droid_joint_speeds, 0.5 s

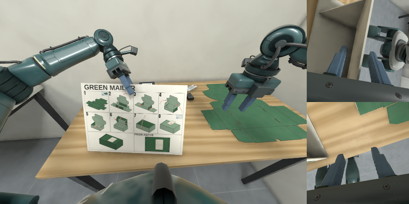R joints 116 60 -100 112 -73 97 -128, 404 -267 216, 0 0 -100, 0 -100 0, 50. L joints 95 38 -81 80 134 -97 -31, 447 113 240, -43 -51 -75, -86 -2 51, 40. Torso joints 312. Base. Head 4 40. Camera 114 6 469, 76 5 -65, 7 -100 0

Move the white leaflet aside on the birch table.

[0.00, 0.00, 0.00, 0.00, 0.00, 0.00, 0.00, 0.55, 0.00, 0.00, 0.00, 0.00, 0.00, 0.00, 0.00, 1.00, 0.001, 0.000, 0.000, 0.000, 0.00, 0.00]
